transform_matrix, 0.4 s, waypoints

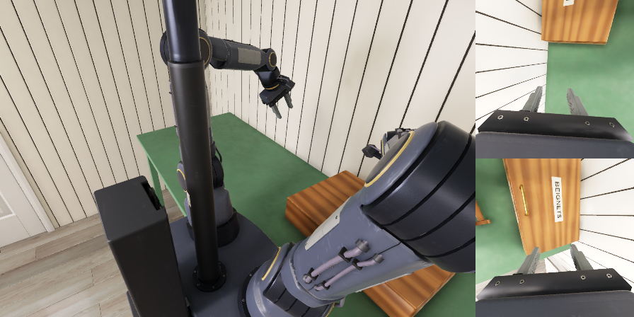R 414 -201 355, 50 -1 -87, 87 -2 50, 61. L 466 298 415, 50 -1 -87, -87 2 -50, 49. Base. Camera -181 -370 794, 46 70 -55, 84 -55 -1
right matrix: 0.020 0.866 0.500 0.414 1.000 -0.017 -0.010 -0.201 0.000 0.500 -0.866 0.355; gripper: 0.061
left matrix: -0.025 -0.866 0.500 0.466 -1.000 0.024 -0.008 0.298 -0.005 -0.500 -0.866 0.415; gripper: 0.049
base: 0.000 0.000 0.000

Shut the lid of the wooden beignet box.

done
